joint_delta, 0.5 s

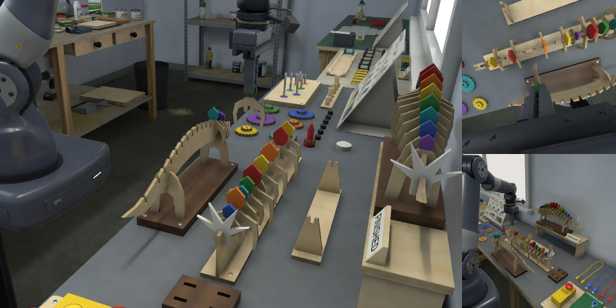R joints -33 30 77 0 72 33, 456 254 237, 1 0 -100, 0 -100 0, 5. Torso joints 505. Base. Camera 721 -600 491, -30 86 -42, 94 35 4

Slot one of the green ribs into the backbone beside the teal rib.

R423407645502451577495 B500500500
